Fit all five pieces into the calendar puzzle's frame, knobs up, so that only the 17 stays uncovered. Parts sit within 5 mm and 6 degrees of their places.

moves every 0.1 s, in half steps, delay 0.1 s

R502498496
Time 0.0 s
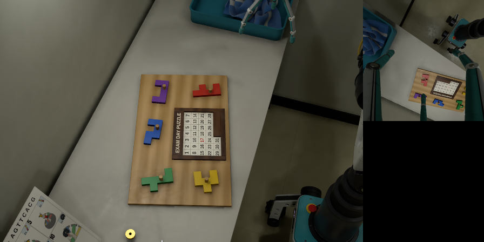C554 R574770543500600500472500404175t500404700i583548700m417548700e661697563

B500500503
B500500511
B500500522
B500500533
B500500543
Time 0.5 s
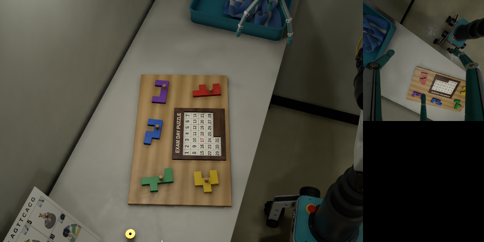C554 R569770540500600500476500403175t500404700i583548700m417548700e657697563

R500496497 B500500553
B500500562
B500500569
B500500575
B500500580
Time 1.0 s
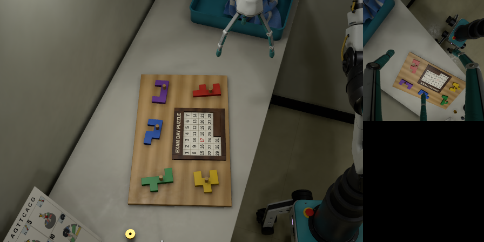C554 R549770521500600500497500400175t500404700i583548700m417548700e632697562

B500500583
B500500585
B500500585
B500500583
B500500579
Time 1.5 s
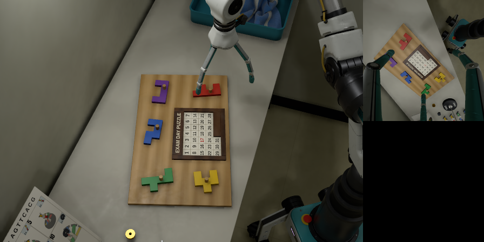C554 R528770488500600500526500404175t500404700i583548700m417548700e596696552

B500500574
B500500568
B500500561
B500500552
B500500542
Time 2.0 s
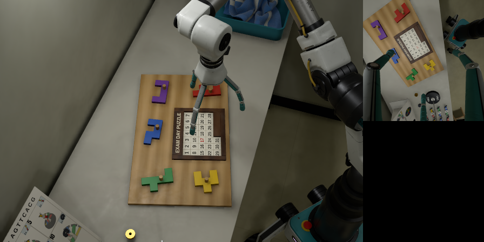C554 R519770457500600500549500413175t500404700i583548700m417548700e568697534

B500500532
B500500521
B500500510
hold
hold
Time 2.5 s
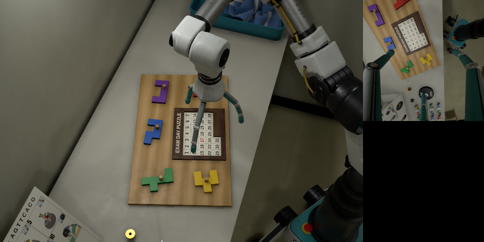C554 R518770446500600500556500417175t500404700i583548700m417548700e558697526

R495506521500498500500t500502500i498499500m502499500
R485514546500494500500t500508500i493496500m507496500
R471528587500490500500t500512500i490494500m510494500
R458540620500486500500t500511500i490494500m510494500
R448552641500484500500t500511500i491495500m509495500
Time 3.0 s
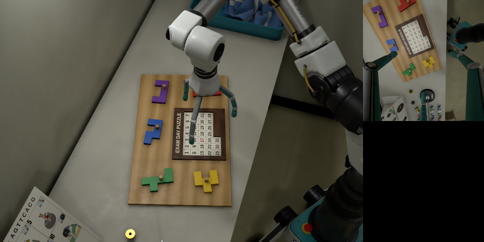C554 R514773455500600500559500419158t500414700i574543700m426543700e558702531

R444560649501482501500t500511500i490495500m510495500
R446566648501482501500t500511500i491495500m509495500e535592568
R446568648503482500500t500511500i491494500m509494500e550552552
R449572648504482502500t500511500i491494500m509494500e559518538
R449576648504482502500t500511500i490494500m510494500
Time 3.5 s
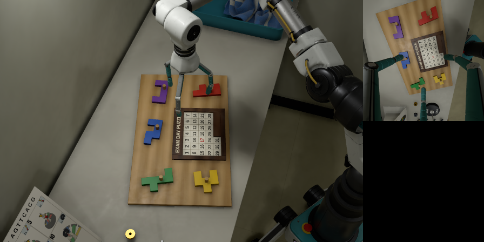C554 R502786485501600499569499427124t500432700i560534700m440534700e564724548

R449584645503484503500t500511500i490495500m510495500
R450590641501484501500t500511500i490495500m510495500
R454598635501484501500t500511500i490494500m510494500
R455606626501484501500t500512500i490494500m510494500
R462608609503488503500t500512500i490494500m510494500
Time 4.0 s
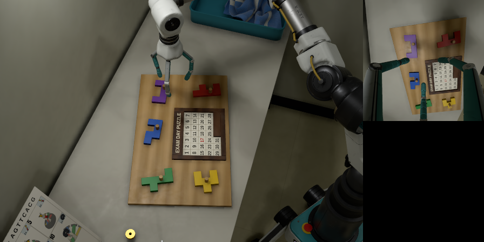C554 R492803512501600499576499436091t500449700i545526700m455526700e572726553

R470604588503490503500t500512500i490494500m510494500
R481582559t500512500i489494500m511494500
R489556535501496501500t500512500i489494500m511494500
R495526515t500506500i490494500m510494500
Rt500506500i495497500m505497500
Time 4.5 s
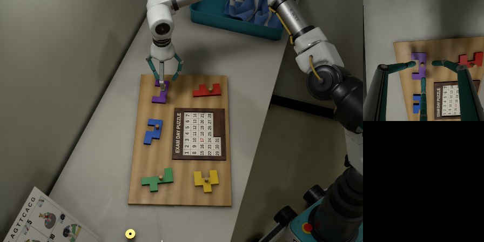C554 R484824530500600499581500441049t500470700i527516700m473516700e570731553

R503498500t500504499i496498499m504498499
Rt500512497i489494496m511493496
Rt500501500i499499500m501499500
Rt500497501i502501501m498501501
hold
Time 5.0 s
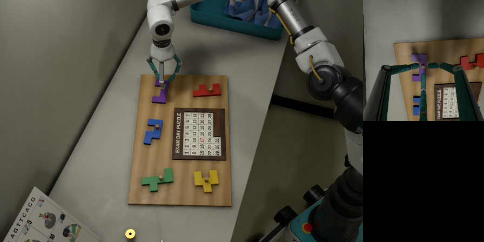C554 R484825530500600500581500441031t500478699i519511698m481511698e570731553

hold
R504494496
hold
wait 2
R500508497t500501500i499500500m501500500
R499518499t500507500i494497500m506497500
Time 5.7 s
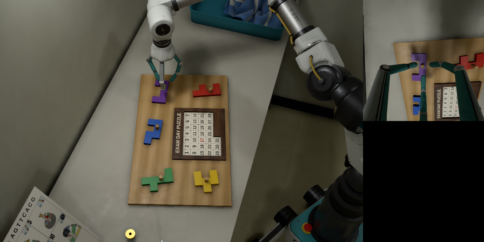C554 R485824530500600500581500441039t500474700i522513699m478513699e570731553

R497530497501500499500t500512500i490494500m510494500
R499530499t500512500i490494500m510494500
R500524497t500502500i499499500m501499500
R501514499t500506498i493496498m507496498
Rt500503500i498499500m502499500
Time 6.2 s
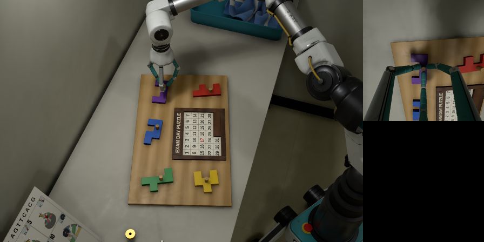C554 R484830530501600500581500441016t500486700i513507699m487507699e568733553

Rt500504500i497498500m504498500
R504498499t500501500i499499500m501500500
Rt500506497i490494496m509495496
Rt500512495i483490493m516491493
Rt500509496i487492494m512493495
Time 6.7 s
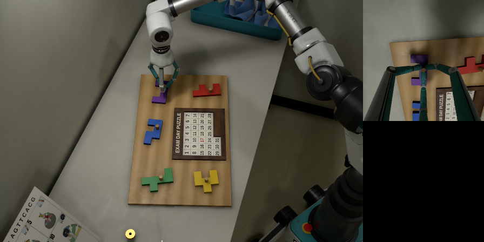C554 R484831530501600500581500441009t500489699i510506699m491505698e568733553

hold
R503494500
R503486500i488493495
R501474499
R501460499
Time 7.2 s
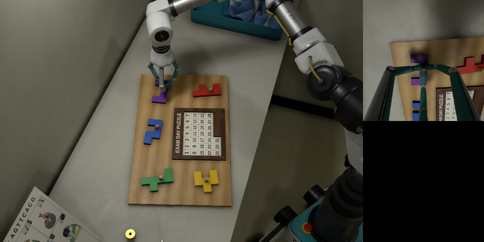C554 R484830530500600500581500441008t500489698i509505698m491505698e568733553

R501452499e503502503
R503456500
R504464499
hold
hold
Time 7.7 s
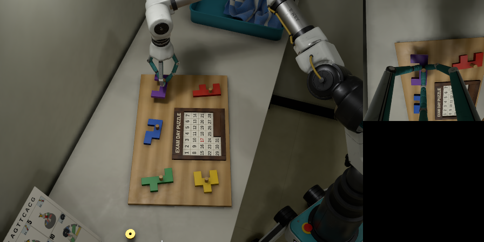C554 R484822530500600500581500441008t500489698i509505698m491505698e569732553

hold
hold
R507488493501490501500
R516480485501476501500
R530478470501454501500
R540482458501434501500
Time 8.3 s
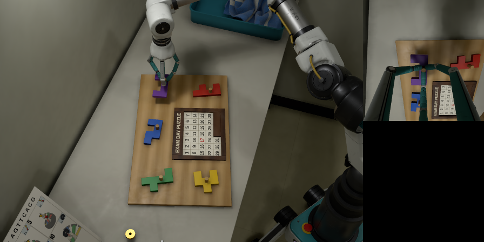C554 R485820529500600501585501447008t500489698i509505698m491505698e570731554

R549488447501418501500
R553494443501410501500
R556496440500406500500e521502508
R558498441501406499500e522504509
R556498440501406499500i488492494m511495496e514508506
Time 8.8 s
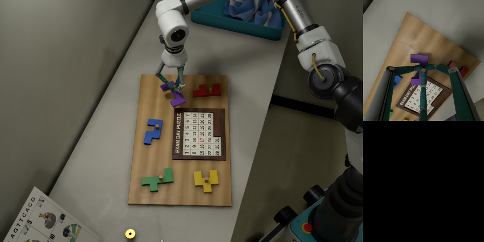C554 R495819518498600502600502505008t500489698i509505698m491505698e575728555

R556498440503406500500e517502506
R556496440503406500500e513504505
R556498440503406500500e510506505
R552502444503414500500
R546510452503424500500
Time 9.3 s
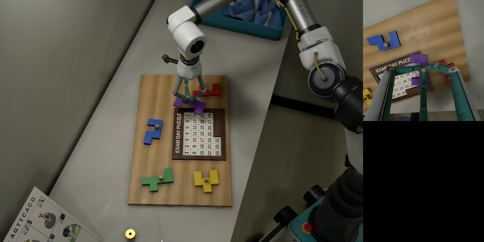C554 R506819506497600502575501567008t500489698i509505698m491505698e579728556

R532524467501448499500
R519536480501470499500
R510538491
R504532496500496500500
hold
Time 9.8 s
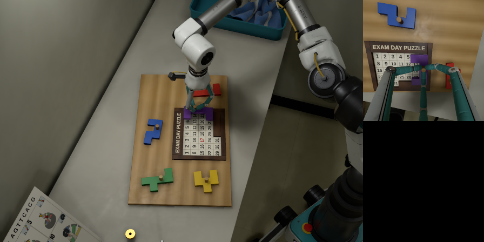C554 R511825500497600503551499586008t500489698i509505698m491505698e578729556

R503506500
hold
Ri488492495m510494496
hold
hold
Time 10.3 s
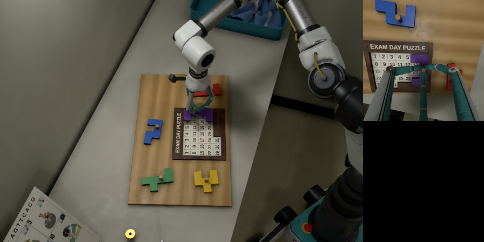C554 R511827500496600503551500586008t500489698i509505698m491505698e578730556

hold
R501496499499502499500
hold
R501498499
R501502499
R501506499
R501508499
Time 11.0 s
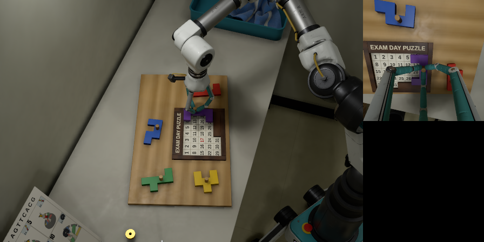C554 R511827500497600502552500586008t500489698i509505698m491505698e578730556

R504508499
R507506499
R506506497499500499500
R503506500
R499506499497500494500
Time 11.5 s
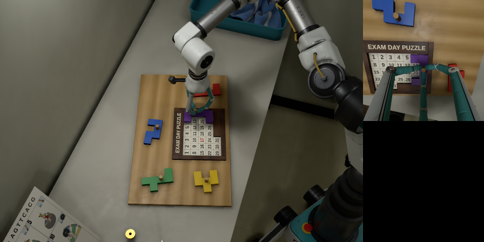C554 R512829500497600502552500586008t500489698i509505698m491505698e577730556

R497506500499500490500
hold
hold
hold
hold
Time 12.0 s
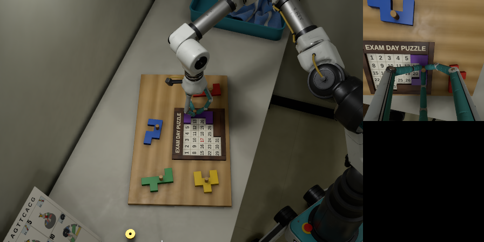C554 R511831500502600501552498586008t500489698i509505698m491505698e575732556

R501496499t500504499i494496498m505497499
R500494500t500501500i500500501m500500501
Rt500499500i501500500m499500500
Rt500498499i501501499m499501499
Rt500498500i502501499m498501499
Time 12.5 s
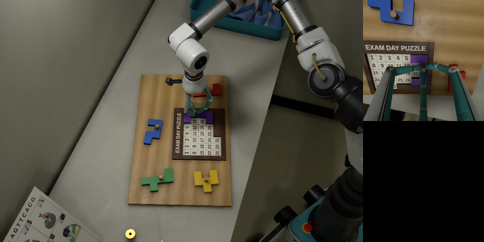C554 R511830500502600501552498586011t500488698i511506699m490506699e574732556

R503494500t500497500
R504476499t500491501i508504501m492505501
R507456502t500489501i509505501m490506501
R515442516t500491501i508505501
R530442541499500501500i505503501e562474511
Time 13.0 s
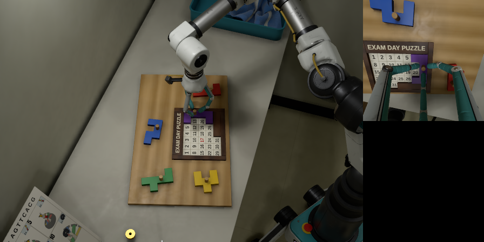C554 R511828500502600501552498586028t500479699i518510699m482510699e575731556

R552456577m498501500e601464515
R572474608498500504500e631462515
R576496615e630468511
R567512599
R546524564499500501500
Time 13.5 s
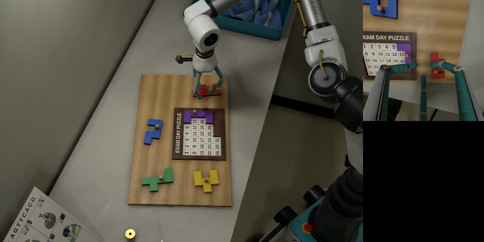C554 R521820516500600501552499586038t500475699i522513700m478513699e596723559

R524524535
R511516515t500499500
hold
hold
R501498499
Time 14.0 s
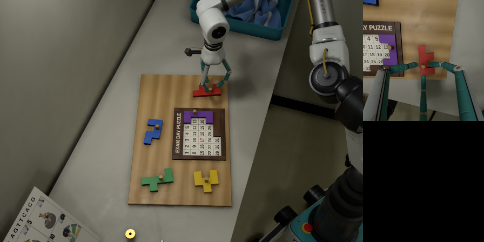C554 R526824525500600500552501586039t500474699i522513700m478513699e605723559

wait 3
R503508497t500502500i497498500m502499500
R503520497t500508500i492495500m507496500
R503530497t500511500i489494500m510494500
R503530497t500511500i489494500m510494500
R504524499t500505500i495497500m504498500
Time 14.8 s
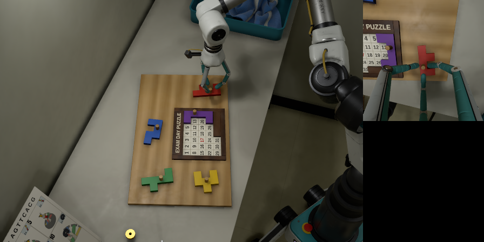C554 R526826525500600500552500586028t500479699i517510700m482510699e604723559

R504514499t500504500i496498500m504498500
Rt500501499i497498498m503499499
R501500499t500506498i491495496m508495497
Rt500508497i489493495m510494496
Rt500509497i488493495m511493495
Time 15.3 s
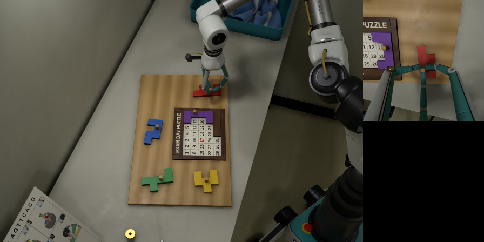C554 R526831525500600500552500586010t500487699i509505699m490506699e603724559

Rt500510497i487492495m513492495
hold
Rt500511496i487492494m514492494
R503496500i486492494
R503486500m515491494
R503476500i485491494
R503460497t500511496m515490493
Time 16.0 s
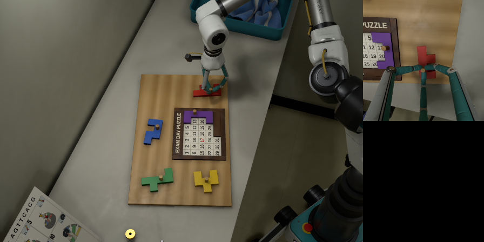C554 R526830525500600500552500586008t500489698i507505699m491505699e603724559

R503454497
R501456499t500512496i485490493m516490493e507498499
R501466499501500499500e503502500
R501478499
hold
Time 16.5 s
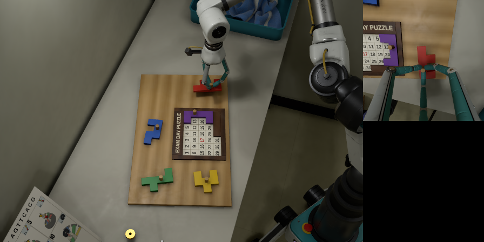C554 R526823525500600500552500586007t500489698i507504699m491505699e605722559

hold
Rt500513495i484490492m517489492
hold
Ri483489492m518489492
Rt500514495
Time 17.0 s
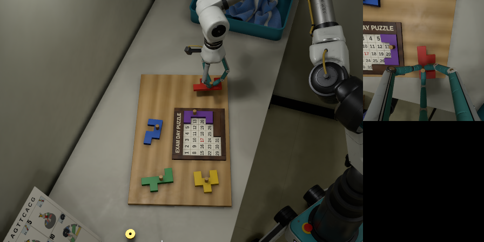C554 R526822525500600500552499586007t500489698i507504699m491505699e605722559

Ri482489492m519488491
R503498500
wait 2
R496490487500510500500
R490484471500524500500
R478480444500546500500
R469484420500566500500
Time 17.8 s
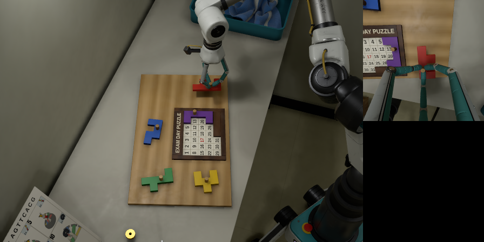C554 R525820523500600500558499581007t500489698i507504699m491505699e604722558

R463490401499582501500
R458496392499590501500e399512487
R456496388499594501500
R456496388500594500500
R456496388499596499500
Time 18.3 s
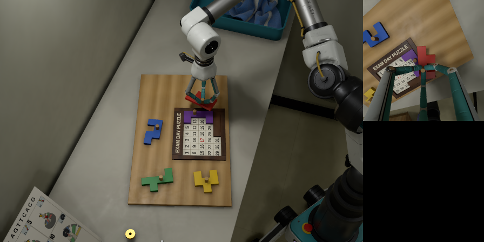C554 R517819502500600500594500535007t500489698i507504699m491505699e587721556

R456498388499596499500
R456498388497596500500
R458500389499594501500e389592472
R460502398500586500500
R467510411500576500500
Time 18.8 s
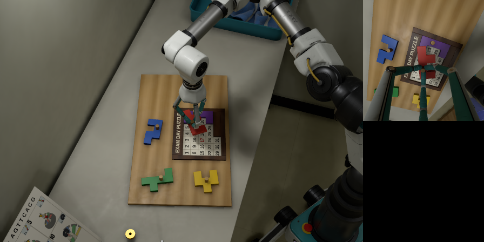C554 R508819479501600499595499469007t500489698i507504699m491505699e563732551

R477524440500554500500
R490538466500532500500
R498538486
R503530494
R503518497
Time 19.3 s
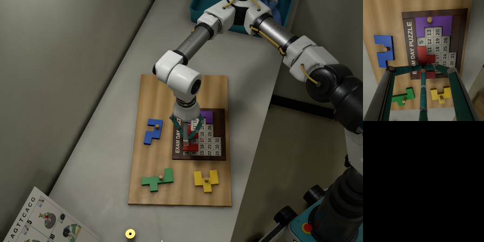C554 R504825469501600499581498441007t500489698i507504699m491505699e550750545

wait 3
R501496499
hold
Ri483488492m519487491
R502498496503500500500
R502500496
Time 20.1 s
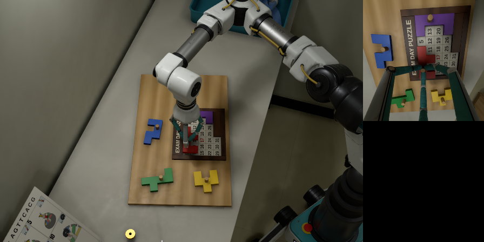C554 R504827469501600499581499441007t500489698i507504699m491505699e550751545

R502504496
R501508499
R503510500
R503512500
R501510499
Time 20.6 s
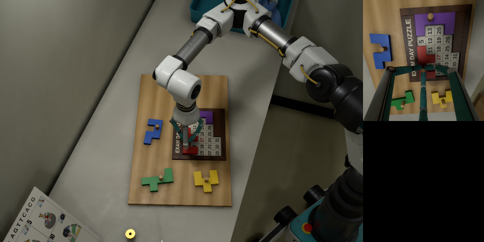C554 R504829468501600500581499441007t500489698i507504699m491505699e549753545

R501508499
hold
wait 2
R503496497t500511496i487492494m514490493
R503494497t500504499i496497498m505496498
Rt500499500i501500500m499500500
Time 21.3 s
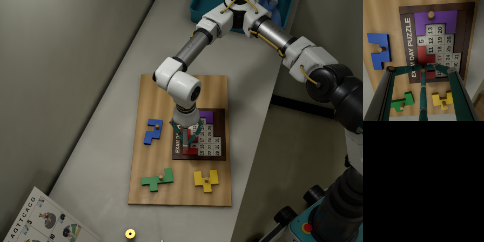C554 R504831468501600500581499441008t500489698i507504699m491505699e549753545

Rt500499500i501501500m499501500
R503496500t500498500i501501500m499501500
R503494500t500498500i502501500m498501500
R503478500t500494500i506503500m495503500
R502460496500498500500t500488500i512507500m490506500
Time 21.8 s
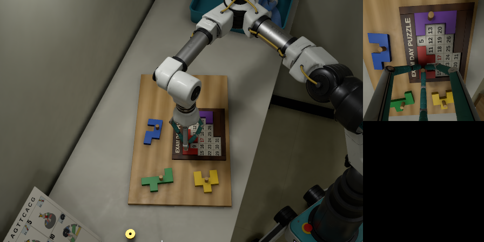C554 R504830468501600500581499441014t500485699i510506699m488507699e549753545

R492446483500492500500t500491500i511506500
R479444465500482500500t500495500i507504500m494504500
R459456435500466500500t500499501
R440470408500452500500e409630396
R428486384500440500500e400602371
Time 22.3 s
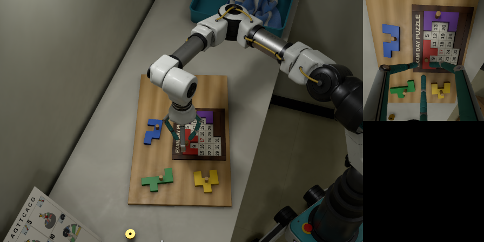C554 R499821462501600500588499452038t500474699i522512699m478513699e543763540

R420494372501434501500e403548366
R428504381500438503500e422508389
R439514401501448504500e444486416
R460522436500464503500e468486451
R479522465500480503500
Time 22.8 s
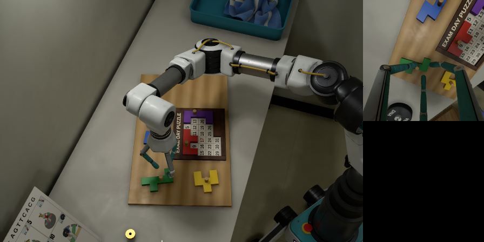C554 R484822438502600501600499492038t500474700i522512699m478513699e525775515

R492516486
hold
hold
R503498500499500501500
hold
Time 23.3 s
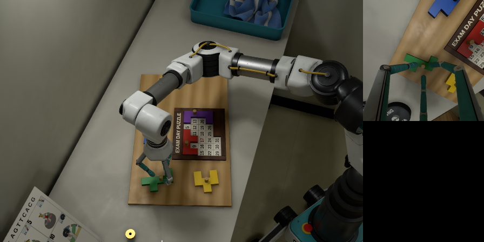C554 R482825435501600501600499498038t500474700i522512699m478513699e523774511

hold
R503508500t500505500i497498500m503498500
R503518500t500510500i492496500m508495500
R503528500t500512500i490495500m509494500
R503528500500500503500t500511500i490495500m510494500
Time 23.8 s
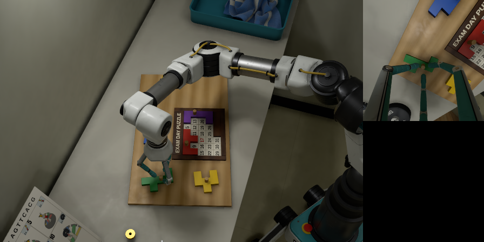C554 R482827436500600500600500498025t500482700i517510699m483510699e523774511

R503520500t500505500i496498500m504498500
R503512500t500503500i496498500m504498500
Rt500504499i497498499m503498499
Rt500510496i489493495m511494495
Rt500515494i482489492m518490492
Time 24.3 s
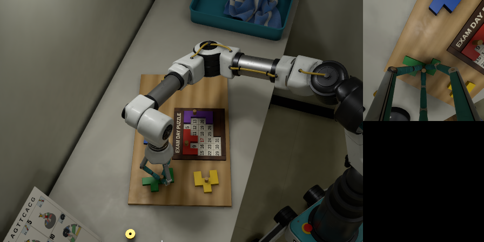C554 R482831436499600500600501498010t500490700i510506699m489506699e524775512

Rt500515494i481489492m519489492
Ri481489491m519489491
hold
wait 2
R503486500
R503476500
